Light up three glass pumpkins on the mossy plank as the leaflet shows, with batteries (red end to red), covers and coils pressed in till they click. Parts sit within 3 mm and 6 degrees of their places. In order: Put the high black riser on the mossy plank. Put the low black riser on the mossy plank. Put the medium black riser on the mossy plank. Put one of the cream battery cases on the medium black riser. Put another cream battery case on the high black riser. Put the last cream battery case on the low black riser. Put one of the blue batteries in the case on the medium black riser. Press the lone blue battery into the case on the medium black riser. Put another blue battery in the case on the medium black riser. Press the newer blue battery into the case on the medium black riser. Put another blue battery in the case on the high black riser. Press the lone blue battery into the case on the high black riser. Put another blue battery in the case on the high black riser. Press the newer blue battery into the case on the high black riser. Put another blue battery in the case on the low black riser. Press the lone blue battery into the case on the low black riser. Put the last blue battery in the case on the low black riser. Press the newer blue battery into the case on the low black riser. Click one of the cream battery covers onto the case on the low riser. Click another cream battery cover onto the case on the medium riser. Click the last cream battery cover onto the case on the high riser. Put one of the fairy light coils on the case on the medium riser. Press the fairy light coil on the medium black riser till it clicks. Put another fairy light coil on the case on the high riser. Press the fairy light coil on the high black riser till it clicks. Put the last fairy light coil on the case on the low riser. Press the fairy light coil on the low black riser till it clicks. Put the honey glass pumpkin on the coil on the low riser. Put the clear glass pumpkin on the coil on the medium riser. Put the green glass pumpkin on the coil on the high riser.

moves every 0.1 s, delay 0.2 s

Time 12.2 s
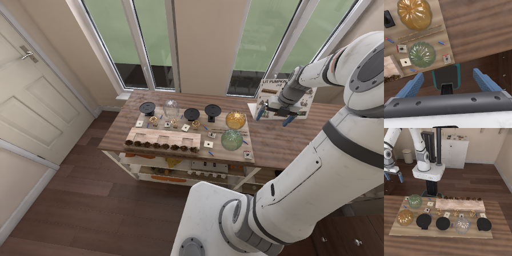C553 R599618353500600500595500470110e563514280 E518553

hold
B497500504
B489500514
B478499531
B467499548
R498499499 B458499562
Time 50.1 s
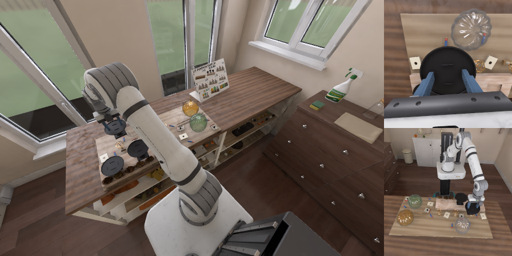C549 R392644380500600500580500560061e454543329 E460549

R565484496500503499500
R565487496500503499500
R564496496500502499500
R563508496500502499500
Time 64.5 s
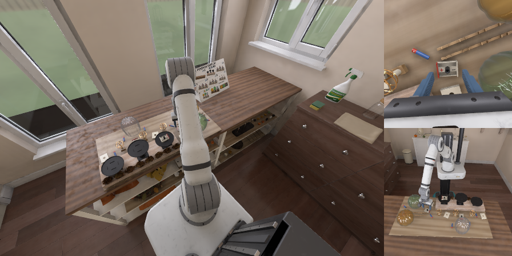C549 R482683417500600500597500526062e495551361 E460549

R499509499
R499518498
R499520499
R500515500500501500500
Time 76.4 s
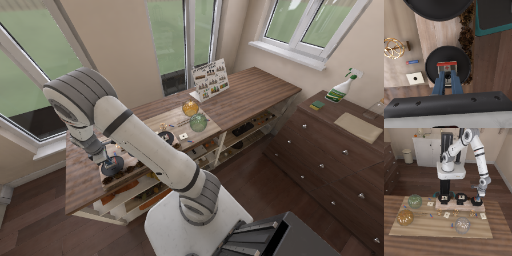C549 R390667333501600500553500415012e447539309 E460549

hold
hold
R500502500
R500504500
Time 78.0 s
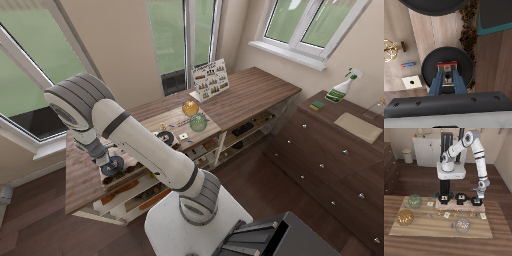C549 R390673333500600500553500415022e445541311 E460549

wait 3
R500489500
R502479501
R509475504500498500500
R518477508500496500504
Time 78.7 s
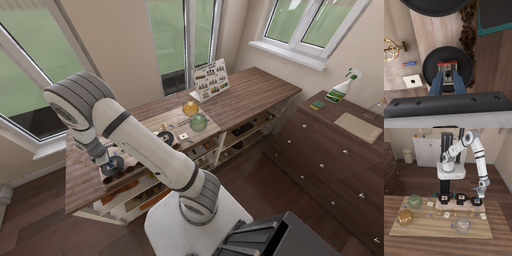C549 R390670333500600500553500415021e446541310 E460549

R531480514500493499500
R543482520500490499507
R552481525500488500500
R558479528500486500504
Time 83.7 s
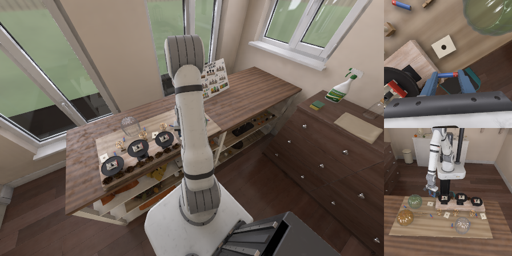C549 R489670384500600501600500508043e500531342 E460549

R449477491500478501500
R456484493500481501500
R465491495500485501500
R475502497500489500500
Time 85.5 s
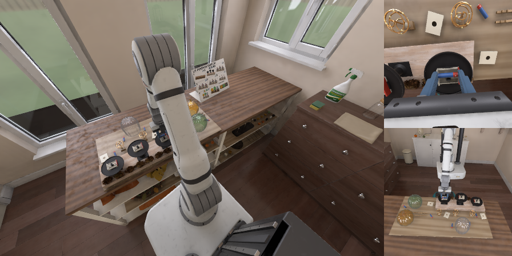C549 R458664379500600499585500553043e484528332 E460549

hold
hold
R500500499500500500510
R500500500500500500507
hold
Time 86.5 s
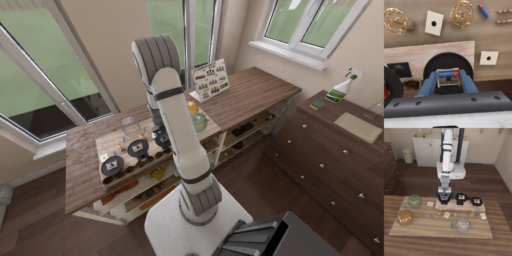C549 R458665379500600500585500553050e484529333 E460549

R500494500
hold
hold
hold
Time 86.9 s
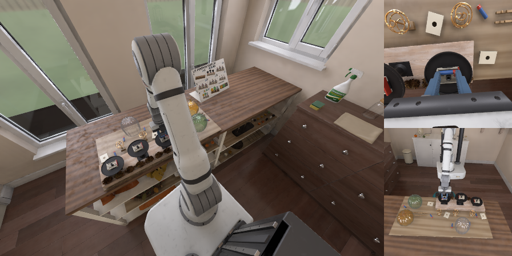C549 R458663379500600500585500553028e484528332 E460549

hold
hold
R500502500
R500504500
R500506500
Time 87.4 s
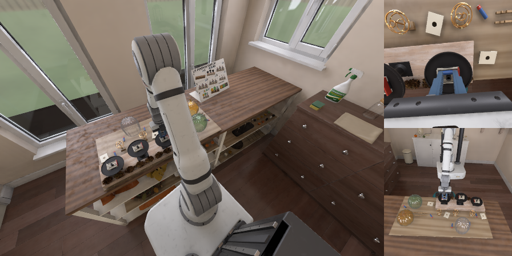C549 R458663379500600500585500553020e484528332 E460549

R500506500
R500506500
R500506500
hold
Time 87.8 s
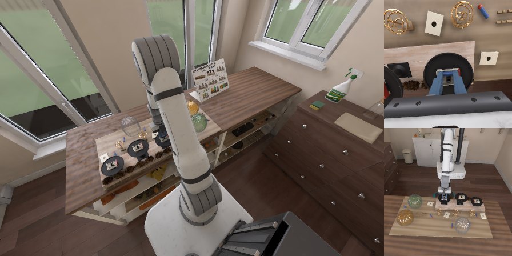C549 R458665379500600500585500553020e484529334 E460549

hold
R501493500
R502483501500501500500
R508478505500502500500
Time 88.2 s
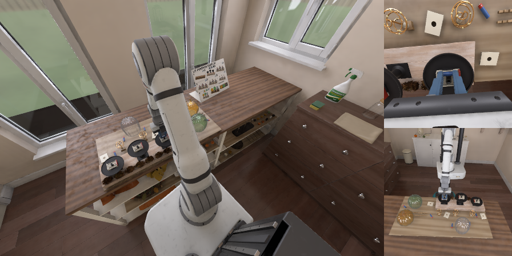C549 R458666379500600500585500553020e483530334 E460549

R515480511500504500504
R526486521500506500500
R535489529500508500509
R544489535500511500500
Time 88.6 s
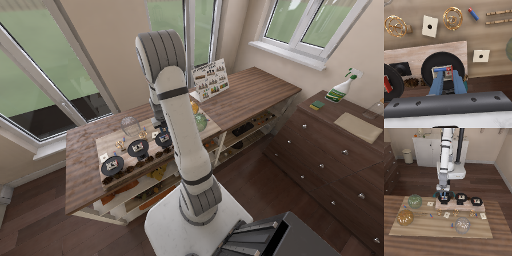C549 R462658383500600500587500549020e487526331 E460549

R549488539500512500504
R552488542500513499500
R553488542500513499505
R553488542500513499500
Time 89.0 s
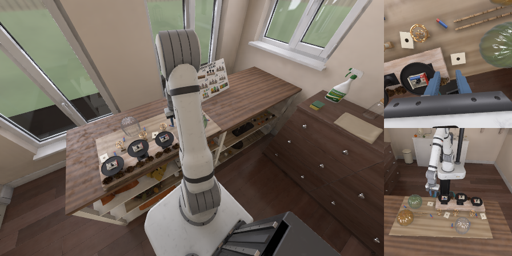C549 R481653398499600499594501535033e497527335 E460549

R552488542501513500504
R552491542501513500500
R551496541500512499504
R549509539500512499500
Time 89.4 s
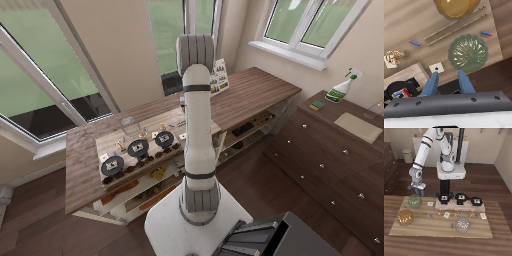C549 R503648416499600500599501517042e507530342 E460549

R546523537500511499503
R542535534501510500500
R537543531501509500500
R530548525501508499500
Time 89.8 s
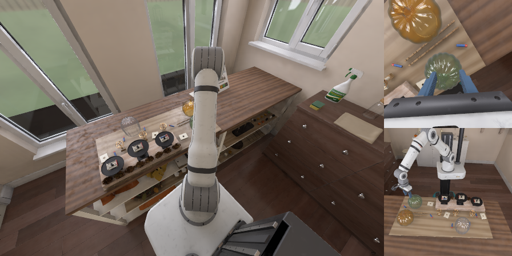C549 R523653432500600499600500500049e516540354 E460549

R523549519500506499500
R513547511
R505542505501502500503
R500531501
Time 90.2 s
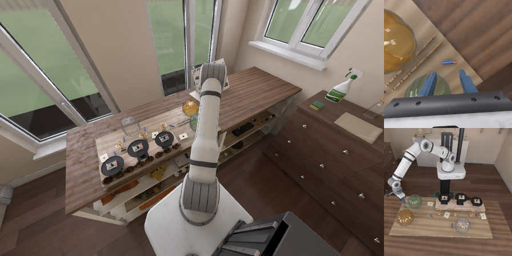C549 R535673442500600499599500490049e524557366 E460549

R499519501
R500509500
hold
hold
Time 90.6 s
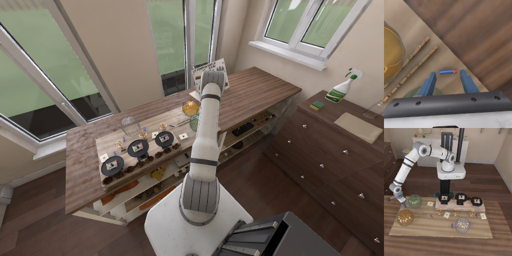C549 R535685442500600500599500488052e525566371 E460549

hold
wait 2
R499507499
R499515499
R500517499
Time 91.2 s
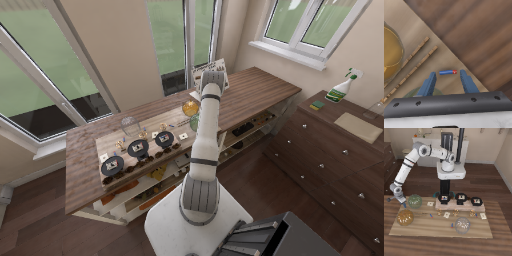C549 R535685442500600500599500488052e526567371 E460549

R500512501
R500506500
hold
hold
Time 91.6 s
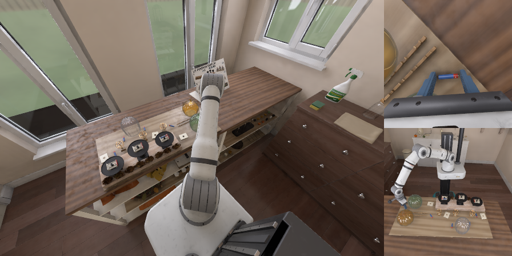C549 R535691442500600500599500488052e526570373 E460549

R500500500500499500480
R500500500
R500500500500500500500
hold
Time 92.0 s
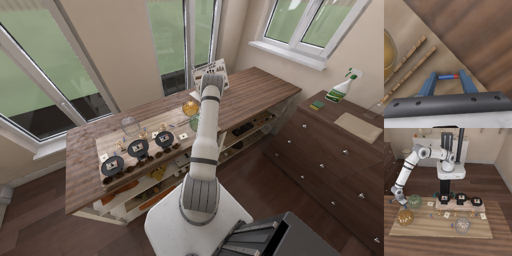C549 R535692442500600500599500489045e526571373 E460549

hold
hold
R500488500
R500474499
R500457499
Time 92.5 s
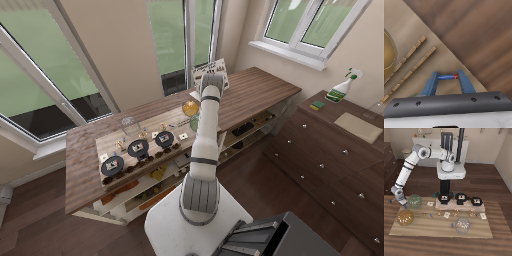C549 R535691442500600500599500489043e526571373 E460549

R498447498
R492443493500498500500
R484445485500496500500
R475448477499493500500
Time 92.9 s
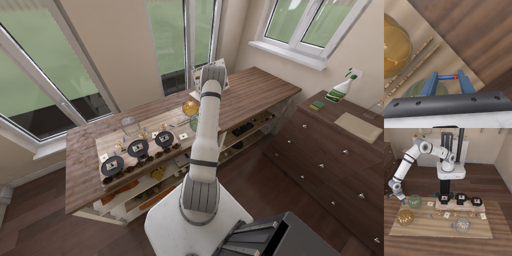C549 R534673441500600500599500489043e525560368 E460549

R467452470499491500500
R459461464499490500500
R454471458499489500500
R450486455499487500500
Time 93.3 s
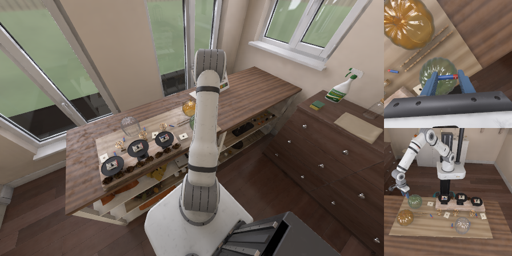C549 R523652431500600501600500500043e519543356 E460549

R448499454500486500500
R447507453500486501500
R447509453499487501500
R447510452499487500500
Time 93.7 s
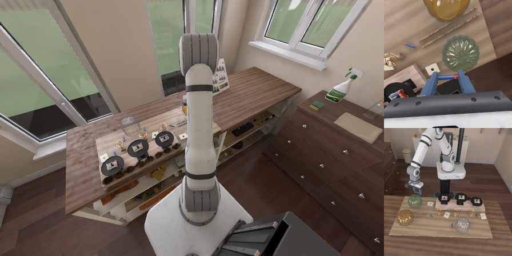C549 R502647412501600501598499518043e509530341 E460549

R447511453499486500500
R448510454500487501500
R450510456500487501500
R457508461500489501500
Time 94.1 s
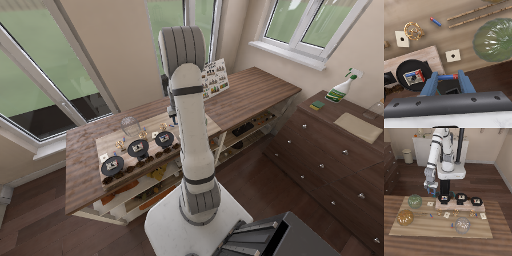C549 R480651392501600500593499537043e499525332 E460549

R465508468499491501500
R475513478499494501500
R484520487500496500500
R492521494500498500500
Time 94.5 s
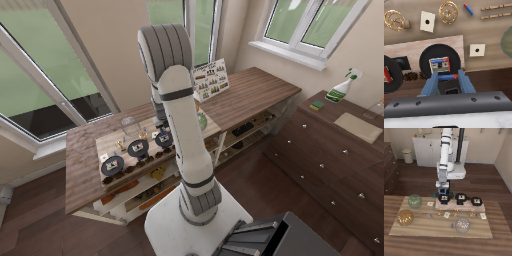C549 R464654377500600500586500551043e491523325 E460549

R497517498
R500509500
hold
R500500500
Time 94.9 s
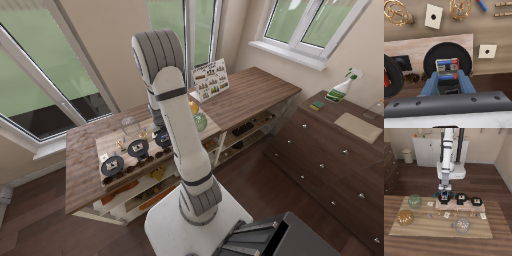C549 R461662374500600500585500553043e486526329 E460549

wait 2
R500502500
R500504501
R500505501
R500505500
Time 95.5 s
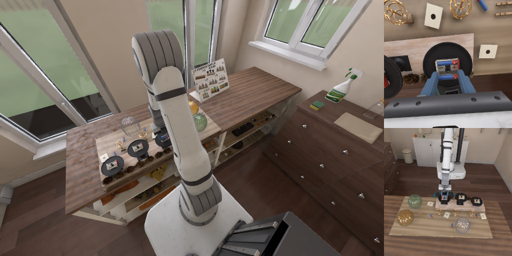C549 R461663374500600500585500553043e486526330 E460549

R500504499
hold
hold
hold
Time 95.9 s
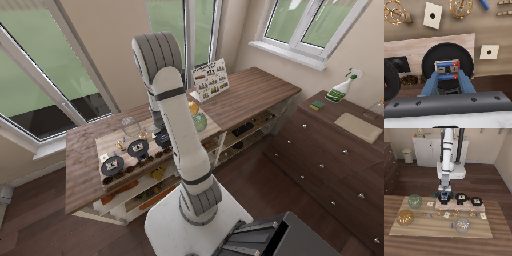C549 R461665375500600500585500553043e485527331 E460549

R500500500500500500510
R500500500500500500507
hold
hold
hold
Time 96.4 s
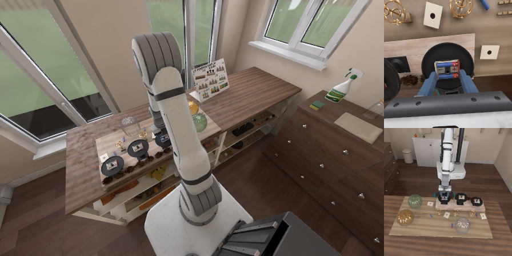C549 R461665375500600500585500553050e485527331 E460549

hold
R502496498
R503493496500500500470
R503494496
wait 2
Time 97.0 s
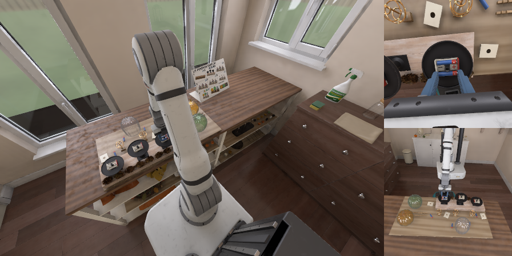C549 R461663374500600500585500553037e486526330 E460549

hold
hold
hold
R500502500
R500504500
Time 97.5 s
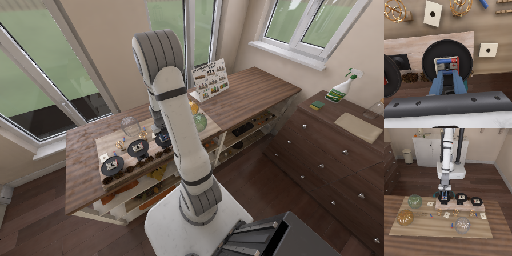C549 R462663373500600500585500553020e486526329 E460549

R500506500
R500506500
R500505500
R500506500
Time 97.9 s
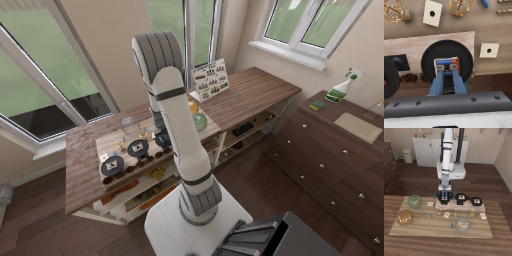C549 R461665373500600500585500553020e486527330 E460549

hold
hold
R500494500
R500485501500498500500
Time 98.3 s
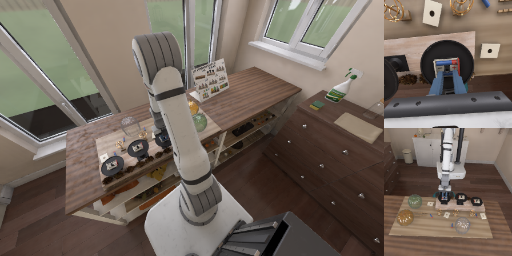C549 R461666374500600500585500553020e485527331 E460549

R500481505500492500500
R501484511500485500505
R501493520500475500500
R501500527500466500511
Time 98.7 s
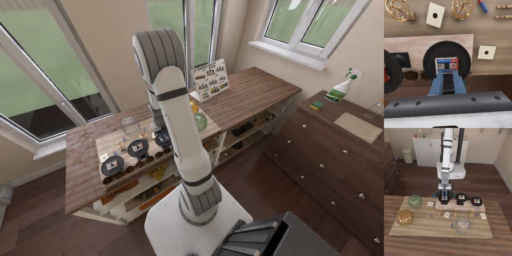C549 R461660375500600500581500559020e487525329 E460549

R502504533500458499500
R502505538500452499505
R502505540500449500500
R502506540500448500505
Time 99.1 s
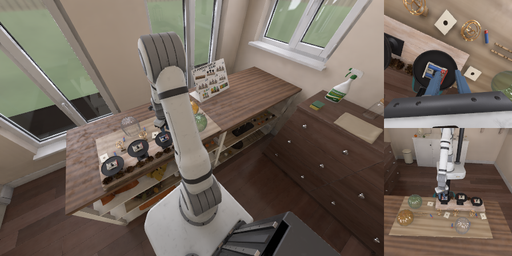C549 R462660387500600500540500592035e487528333 E460549

R502510540501448500500
R502515540501449500505
R502521540501449500500
R502526538501450500504
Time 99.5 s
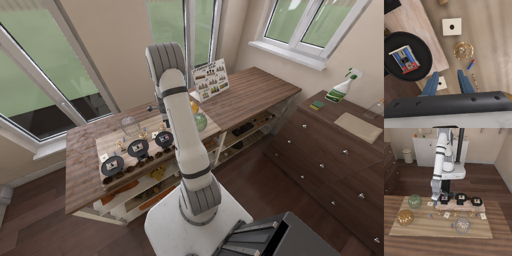C549 R463664404500600499467501594045e487535344 E460549

R502526534501455500500
R501524529501463500500
R501524521501473500500
R501525513501482500500
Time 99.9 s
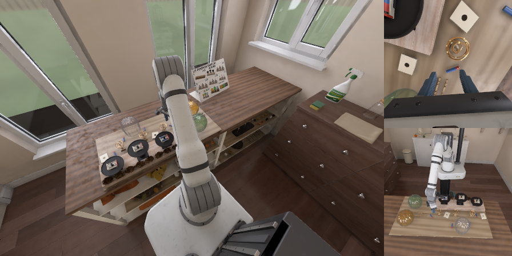C549 R463674419500600499415500552050e486548356 E460549

R500521506500491500500
R500515502
R500508500
hold
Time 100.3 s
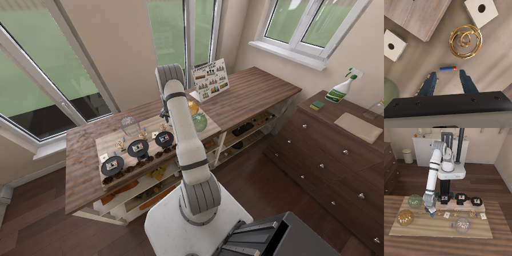C549 R463684424500600499405500531050e485557363 E460549

hold
hold
R499508500
R499515500501500500500
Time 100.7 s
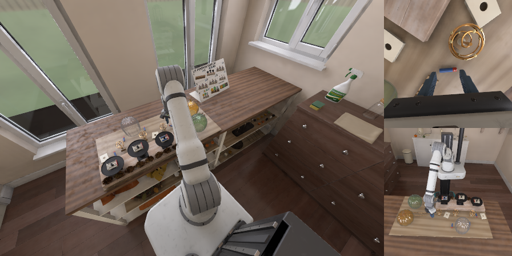C549 R464685424500600499405500532050e485558364 E460549

R499516500
R500511500
R500506499
hold
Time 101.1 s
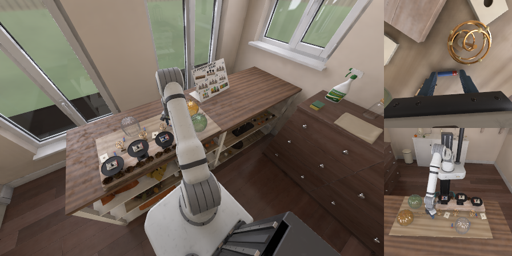C549 R463690424500600500405500532050e484561365 E460549

R500500500
R500500500500500500482
hold
hold
hold
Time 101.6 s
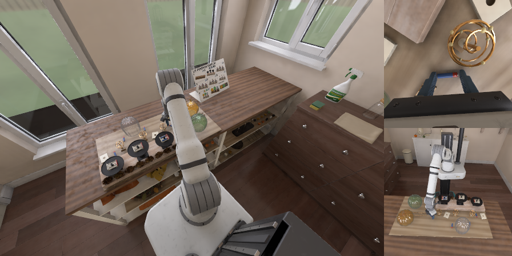C549 R463692424500600500405500532050e484563366 E460549

hold
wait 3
R501489500
R500477500
R500464499500501500500
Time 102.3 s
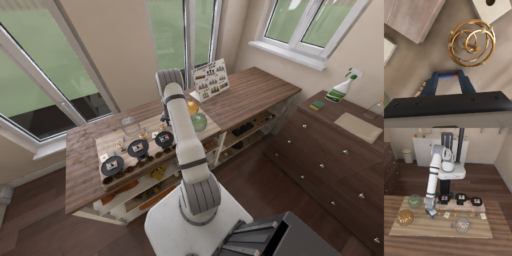C549 R463692424500600500405500532043e484563366 E460549

R499458497500502500500
R495458491499508500500
R490464482499517500500
R482473471500528500500
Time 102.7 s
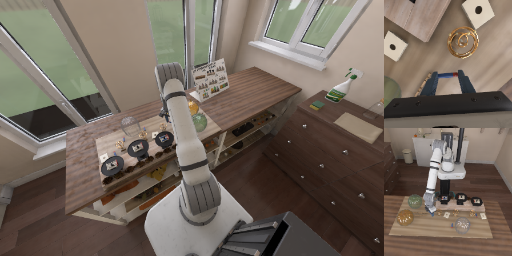C549 R463678424500600501406500533043e485554361 E460549

R476481461500538500500
R471484453499545500500
R469484449499549501500
R468483447499551501500
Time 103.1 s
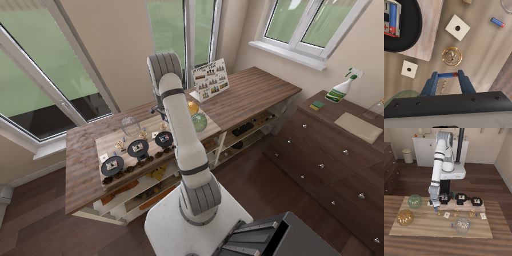C549 R456666412500600501425500566043e483543350 E460549

R468483447499552501500
R468484447499552500500
R468484448499552500500
R468484448499551501500
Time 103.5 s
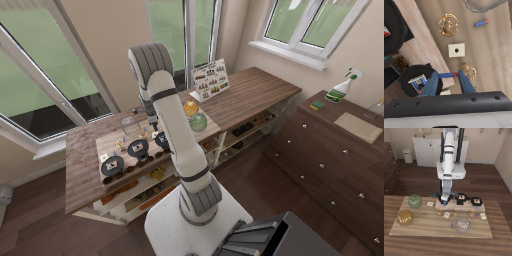C549 R443659391500600500488499599043e478533336 E460549

R470484451499548501500
R474486457499542501500
R479491465499534500500
R485501476499524500500
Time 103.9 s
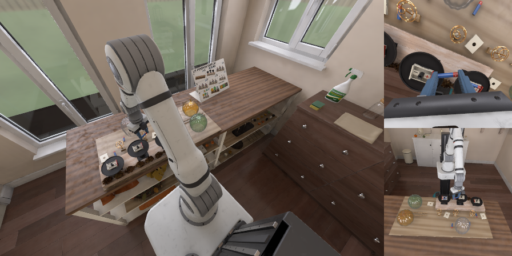C549 R430653369500600501557500582043e475526322 E460549

R490511485500516500500
R495516493500508501500
R498514498
R500508500
